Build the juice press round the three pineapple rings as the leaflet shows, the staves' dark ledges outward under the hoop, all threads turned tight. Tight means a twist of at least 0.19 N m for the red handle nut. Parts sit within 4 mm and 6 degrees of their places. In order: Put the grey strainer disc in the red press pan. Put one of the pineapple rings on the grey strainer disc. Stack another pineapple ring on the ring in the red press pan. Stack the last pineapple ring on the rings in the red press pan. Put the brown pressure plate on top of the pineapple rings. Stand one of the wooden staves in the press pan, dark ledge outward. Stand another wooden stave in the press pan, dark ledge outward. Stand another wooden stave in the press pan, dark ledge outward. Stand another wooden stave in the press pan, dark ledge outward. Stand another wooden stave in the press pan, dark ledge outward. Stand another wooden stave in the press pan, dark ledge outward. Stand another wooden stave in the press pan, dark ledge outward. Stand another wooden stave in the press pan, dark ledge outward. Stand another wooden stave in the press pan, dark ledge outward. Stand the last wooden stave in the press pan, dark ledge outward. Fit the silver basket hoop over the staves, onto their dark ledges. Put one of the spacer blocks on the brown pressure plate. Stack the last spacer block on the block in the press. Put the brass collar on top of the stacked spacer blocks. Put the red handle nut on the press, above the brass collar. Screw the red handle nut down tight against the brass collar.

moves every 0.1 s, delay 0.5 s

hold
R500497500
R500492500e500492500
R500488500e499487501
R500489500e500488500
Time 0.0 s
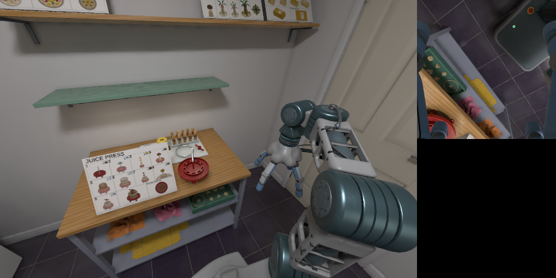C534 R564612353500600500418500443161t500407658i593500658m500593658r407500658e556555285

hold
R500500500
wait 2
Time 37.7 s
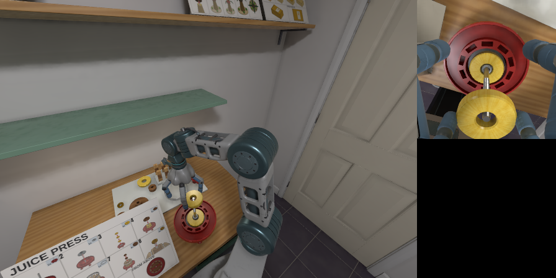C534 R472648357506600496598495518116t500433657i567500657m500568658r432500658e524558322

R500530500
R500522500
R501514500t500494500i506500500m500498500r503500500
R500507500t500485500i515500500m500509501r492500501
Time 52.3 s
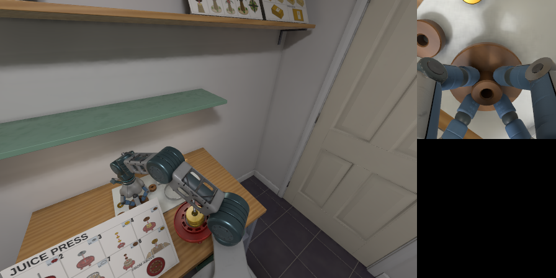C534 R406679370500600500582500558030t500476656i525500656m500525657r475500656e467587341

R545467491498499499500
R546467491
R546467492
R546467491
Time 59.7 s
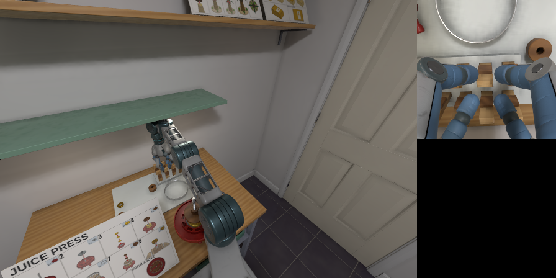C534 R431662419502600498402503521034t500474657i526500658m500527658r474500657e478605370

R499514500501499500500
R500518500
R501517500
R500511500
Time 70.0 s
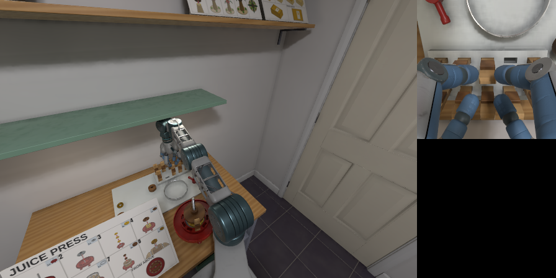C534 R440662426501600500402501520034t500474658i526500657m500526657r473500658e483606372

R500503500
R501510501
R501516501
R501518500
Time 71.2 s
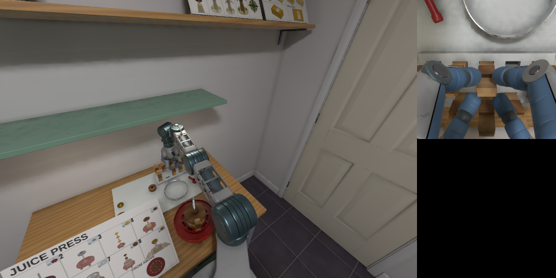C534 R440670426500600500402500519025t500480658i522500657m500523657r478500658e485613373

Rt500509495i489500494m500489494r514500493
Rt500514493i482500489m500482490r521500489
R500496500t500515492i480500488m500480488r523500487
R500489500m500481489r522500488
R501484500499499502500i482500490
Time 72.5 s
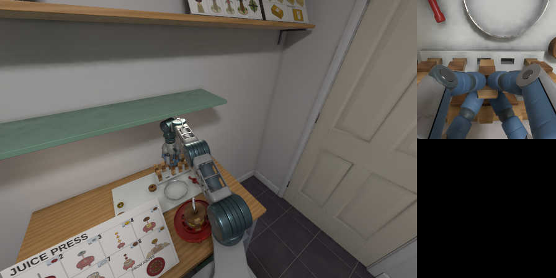C534 R442663425491599494401492515013t500486657i515500657m500518656r482500657e490594371

R545490452503495495500
R544492450502494494500
R543493450502494493500
R544492451502494493500
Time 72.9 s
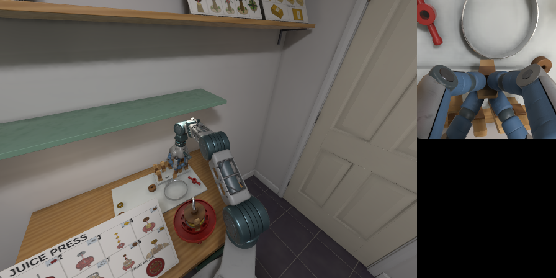C534 R454661412476597494403477506013t500486657i515500657m500518656r482500657e511579358

R544492450501494493500t500513493i482500489m499481490
R543492449501494492500m499481490
R540493450500494492500m499481490
R534493450500495494500m499481489
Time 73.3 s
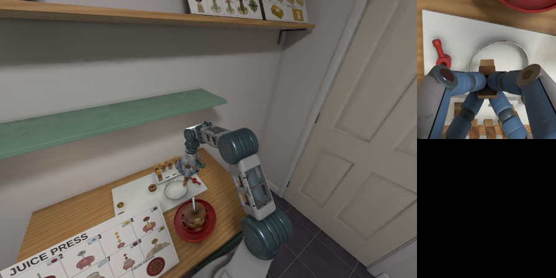C534 R473657392483598498402482497013t500486657i515500657m500518656r482500657e526566337

R525495453499496495500m498481489
R514498458499497496500m498481489
R501502464498499496500m498481490
R490505469498501497500m498481490
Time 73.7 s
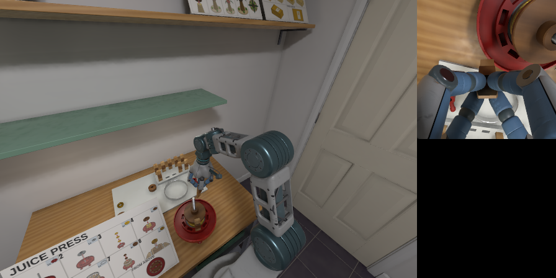C534 R492653371492600501401492487013t500486657i515500656m500518656r482500657e539558316

R484507475499502498500m498481490e495501498
R482507482499502499500m498481490
R486506488499502500500m498481490
R492503496m498481490
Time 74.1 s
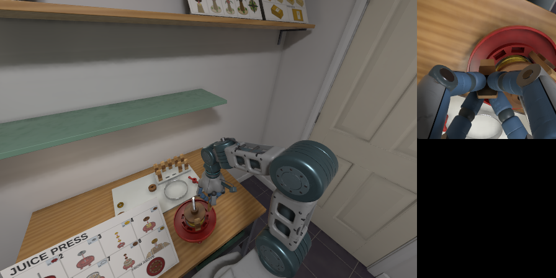C534 R502652352498600501402498482013t500486657i515500656m500518656r482500657e548555303

Rm498481490
Rm498481490
R500500500m498481490
R500501500m498481490
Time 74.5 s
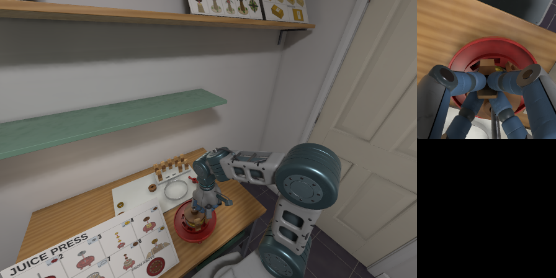C534 R496654342500600501401501485013t500486657i515500656m500518656r482500657e546556303

R501502500500502501500t499513494m498481490
R501503500t499513494m497481490
R501503500501501501500t499513494m497481490
R501504500m497481490
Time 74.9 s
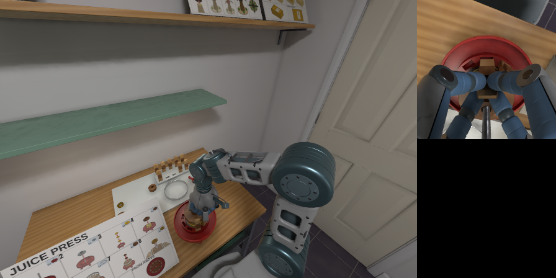C534 R495655341500600500401500485013t500486657i515500656m500518656r482500657e546556303

R500505500t499513493m497481490
R500506500t499513493i482500490m497481489
R500507500t499513493m497481489
R500509500m497481490
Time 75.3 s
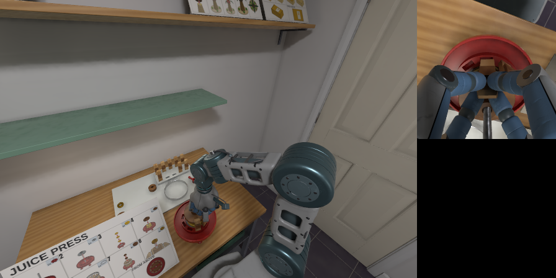C534 R495656341499600500401499487013t500486657i515500656m500518656r482500657e546556303

R500509500m497481490
R500507500m497481490
Rt499512493m497481489
R500501500t499512493m497481489
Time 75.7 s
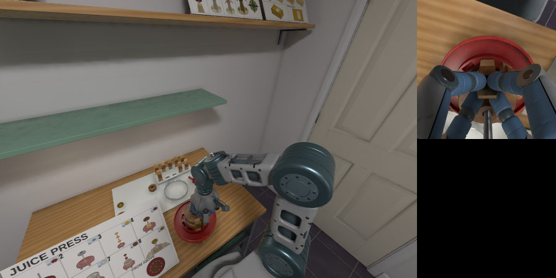C534 R495658341499600501401499487013t500486657i515500656m500518656r482500657e545556303

Rt499512494m497481490
Rt499512494m497481490
Rt500507497i490500495m498489495r513500494
Rt500501500i499500500m500499500r501500500
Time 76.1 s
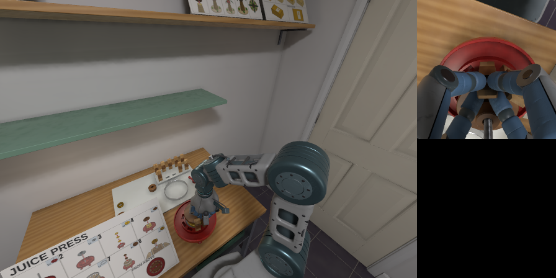C534 R495662341499600501401499487013t500486657i515500656m500518656r482500657e544556305

Rt500498500i502500500m500502500r498500500
Rt500496500i504500500m500504500r496500500
Rt500489499i509500499m500509499r492500499
Rt500489500i510500500m500510500r492500500
Rt500493500i507500500m500506500r496500500
Ri503500501m500500501
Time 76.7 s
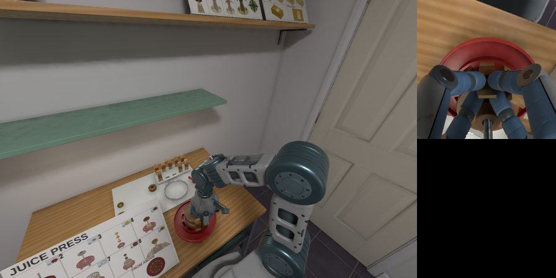C534 R495662341499600501401499487016t500485658i517500657m500520657r480500658e544556305

R499496500r501500500
R498488500
R499483501
R502482503
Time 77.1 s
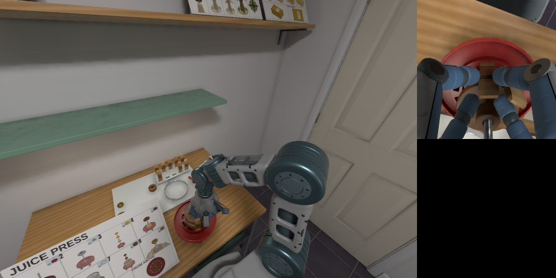C534 R495662341499600501401499487037t500473657i526500657m500529657r473500658e544556305

R506481506499499501500
R511480512498498502500
R513482518498499503500
R510487524498500502500
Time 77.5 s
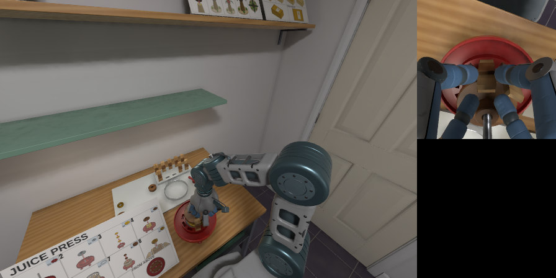C534 R495658341499600501401499487035t500473657i527500658m500527658r474500658e545556303

R502493528498501501500
R491499531497502500500
R480505534497503499500
R468512538497504497500
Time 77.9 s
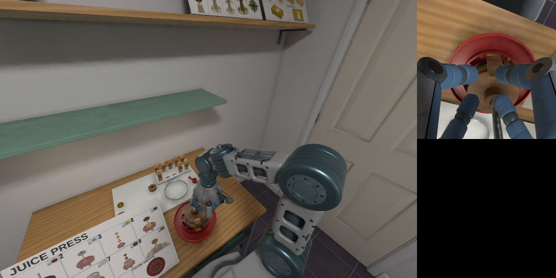C534 R498649346496600499401496486035t500473657i527500658m500527658r474500658e549555301

R458516541497504496500
R452519541497503496500e452523553
R450520540497503496500
R449520538497503495500
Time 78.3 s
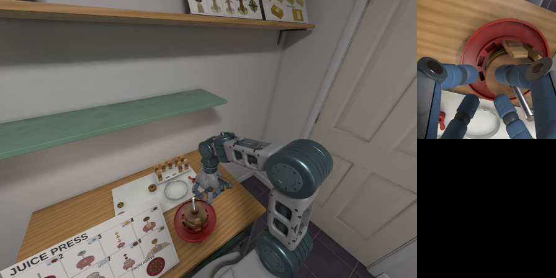C534 R497648357495600495401494488035t500473657i527500658m500527658r474500658e545556308

R447520539497503495500
R446520538497503495500
R448516536497503496500
R449509535498503496500
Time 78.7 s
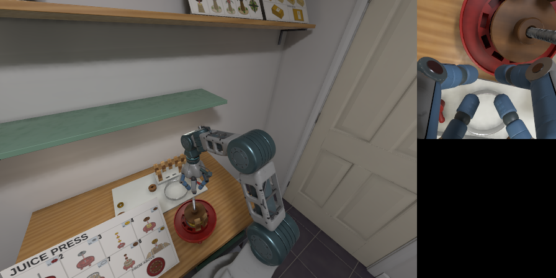C534 R476656376502599488400501494035t500473657i527500658m500527658r474500658e521566335

R454502531500503497500
R461496525502503499500
R468492521503503499500
R470491521503503500500
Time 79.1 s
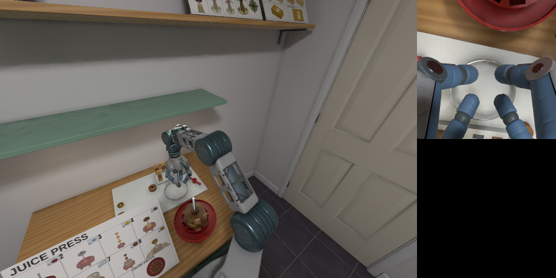C534 R453664392509598482400508498035t500473657i527500658m500527658r474500658e496580355

R467493522506506502500
R465494522510509504500
R473496518512509505500e500529505
R484501511511508506500e517536507
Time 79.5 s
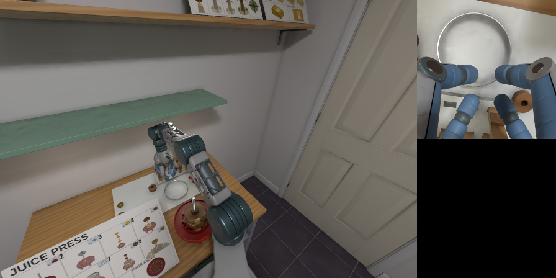C534 R438664402511598481401512501035t500473657i527500658m500527658r474500658e481588362

R493503504509506506500
R497502500
hold
hold
